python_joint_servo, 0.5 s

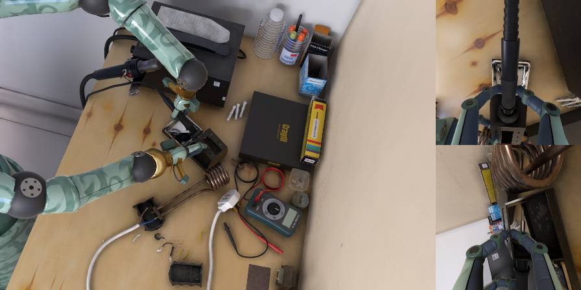R joints 70 -5 -95 41 -51 -7 -42, 576 157 63, 69 66 -29, -34 -7 -94, 0, tips 0 -5 96, 0 6 97. L joints 98 33 -115 61 104 -73 -96, 506 220 74, -6 2 -100, 51 86 -1, 15, tips 0 14 96, 0 -12 96. Torso joints 326. Camera 594 -419 1104, 1 50 -87, 97 22 14
right.servo_j([1.222, -0.087, -1.664, 0.709, -0.882, -0.122, -0.740])
right.gripper.move(0.000)
right.move_thumb(0.000, -0.005, 0.096)
right.move_index(0.000, 0.006, 0.097)
left.servo_j([1.711, 0.571, -2.014, 1.064, 1.821, -1.279, -1.668])
left.gripper.move(0.015)
left.move_thumb(0.000, 0.014, 0.096)
left.move_index(0.000, -0.012, 0.096)
torso.move(0.326)

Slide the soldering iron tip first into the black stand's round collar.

right.gripper.move(0.027)
right.move_thumb(0.000, -0.019, 0.097)
right.move_index(0.000, 0.019, 0.097)
left.servo_j([1.710, 0.569, -2.014, 1.063, 1.821, -1.279, -1.668])
left.gripper.move(0.040)
left.move_thumb(0.000, 0.026, 0.096)
left.move_index(0.000, -0.025, 0.096)
